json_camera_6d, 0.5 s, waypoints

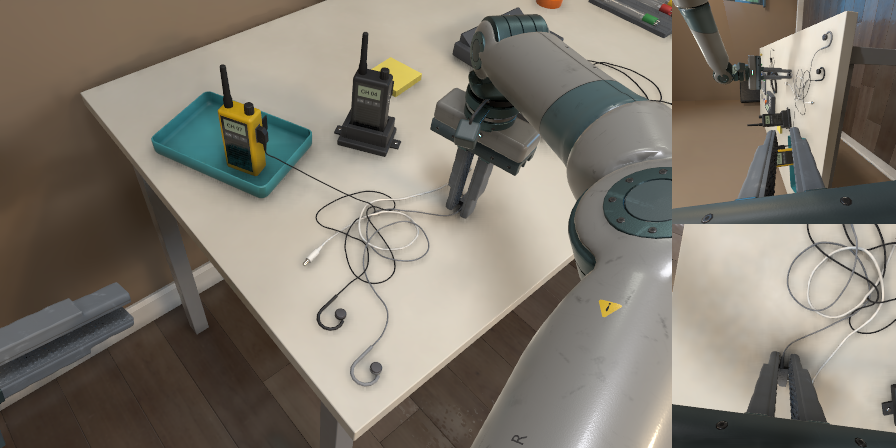R 185 -30 804, -3 64 77, -75 -52 40, 14. L -208 80 509, 67 -35 66, -9 83 54, 18. Camera 605, 3 -64 -77
{"right": {"position": [0.185, -0.030, 0.804], "rotation": [-0.656, 0.567, -0.498, -0.754, -0.522, 0.399], "gripper": 0.014}, "left": {"position": [-0.208, 0.080, 0.509], "rotation": [0.739, 0.422, -0.525, -0.092, 0.835, 0.543], "gripper": 0.018}}

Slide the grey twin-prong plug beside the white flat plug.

{"right": {"position": [0.187, -0.044, 0.785], "rotation": [-0.650, 0.570, -0.503, -0.759, -0.517, 0.395], "gripper": 0.023}, "left": {"position": [-0.207, 0.080, 0.509], "rotation": [0.739, 0.422, -0.525, -0.092, 0.835, 0.543], "gripper": 0.018}}
